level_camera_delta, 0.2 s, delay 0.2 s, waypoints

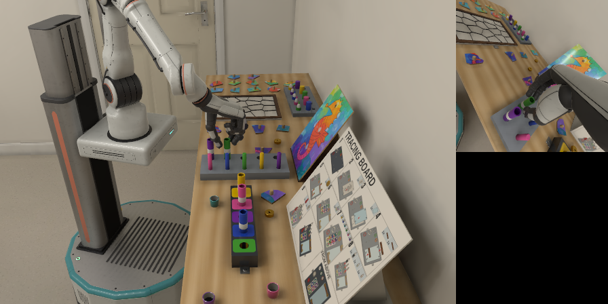R -21 668 1178, 4 100 2, 86 -4 50, 29, tips 21 42 176, 33 91 178, 9 92 178, -14 57 94, -31 55 85. Base. Camera 766, -1 52 86, 100 2 0

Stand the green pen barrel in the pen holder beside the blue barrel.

R500499500500499499489t500504500i500491500m500493500r500500500l500500500 B499501500
